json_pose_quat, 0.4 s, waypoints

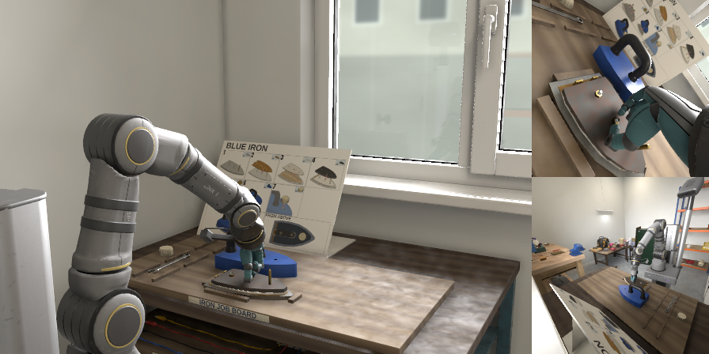R 483 -44 39, 1 -1 -100, 99 16 1, 11, tips 14 20 90, 15 51 92, 5 36 62. Base. Camera -578 -574 498, 89 42 -19, 42 -91 -1
{"arm": {"position": [0.483, -0.044, 0.039], "rotation": [0.007, 0.647, 0.762, -0.002], "gripper": 0.011, "thumb": [0.014, 0.020, 0.090], "index": [0.015, 0.051, 0.092], "middle": [0.005, 0.036, 0.062]}, "base": [0.000, 0.000, 0.000]}

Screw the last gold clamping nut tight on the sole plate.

{"arm": {"position": [0.480, -0.043, 0.038], "gripper": 0.008, "thumb": [0.014, 0.019, 0.091], "index": [0.016, 0.043, 0.092], "middle": [0.005, 0.036, 0.061]}}
